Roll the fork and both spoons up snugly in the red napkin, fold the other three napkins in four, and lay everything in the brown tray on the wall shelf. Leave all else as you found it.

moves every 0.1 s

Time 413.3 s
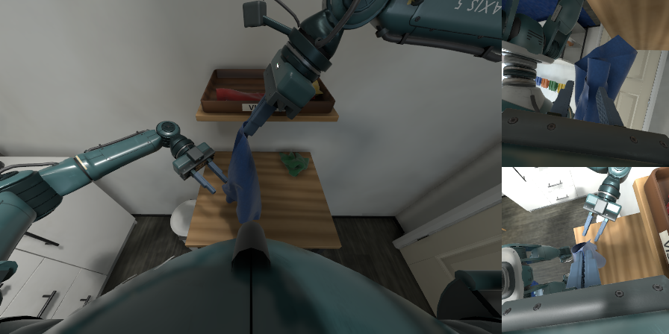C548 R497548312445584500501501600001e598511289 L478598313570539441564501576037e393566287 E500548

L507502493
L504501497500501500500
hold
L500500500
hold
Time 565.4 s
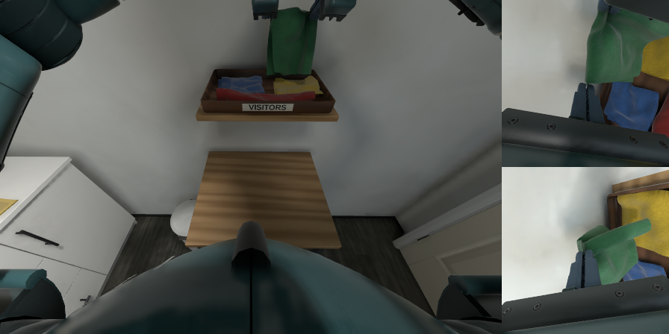C548 R537513380492555583499584445002e594516294 L509513381510555583499584445001e439505302 E500548

hold
hold
hold
R500505505501500500500 L500506505501500500500e500500500
R500510511502500500500 L500511511502500500500
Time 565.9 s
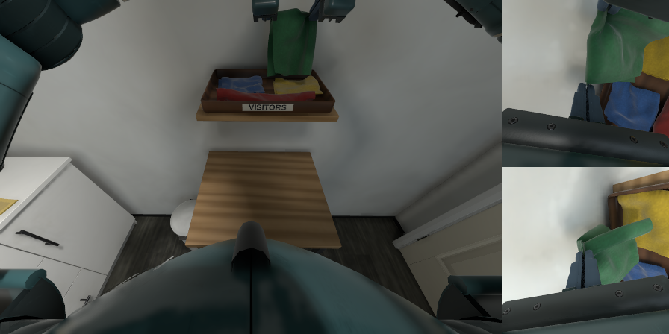C548 R537514382492554584499584446002e594516294 L509514382510554584499584446001e439505302 E500548

R500513515502500500500 L500513515502500501500
R500511517503500500500 L500511517503500501500
R500508518503500500500 L500507518503500500500
R500505519503500500500 L500505519503500499500
R500503520503500500500 L500503521503500500500
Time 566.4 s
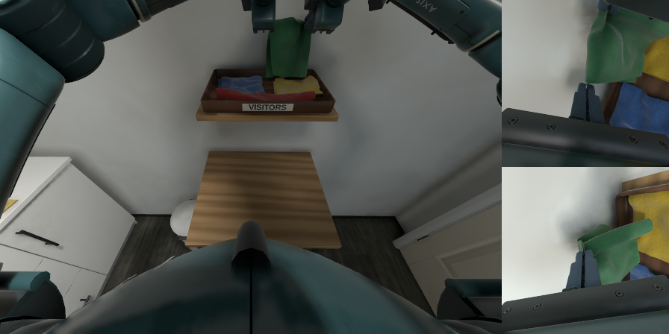C548 R537519391492550586499587450002e592520296 L509519392510550586499587450001e442509304 E500548

R500503521503500500500 L500503522503500500500
R500502521503500500500e490499505 L500502521503500500500
R500501519503500500500 L500501519503500500500
R500500514503500500500 L499500515503500500500
R500501509 L500500509
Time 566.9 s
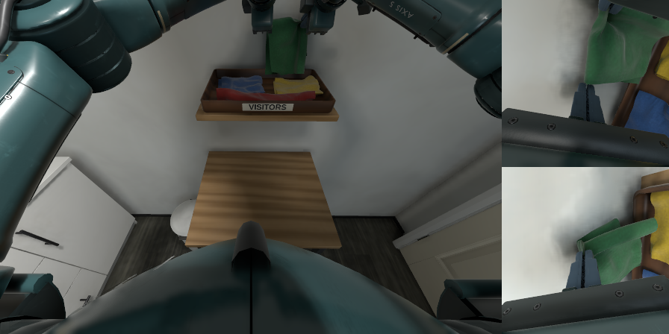C548 R537520401492546589499589454002e587520299 L509520401510546588499589454001e448512304 E500548

R500500505 L500500504
hold
R500500500
L500500500
hold
hold
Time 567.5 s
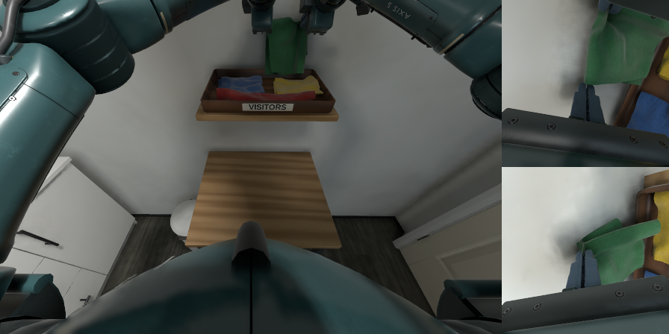C548 R537519401492546589499589454002e587521299 L509520402510546588499589454001e449513305 E500548

hold
hold
R500503499 L500503499
R500506498 L500506498
R500508498 L500508498
R500509498 L500509498
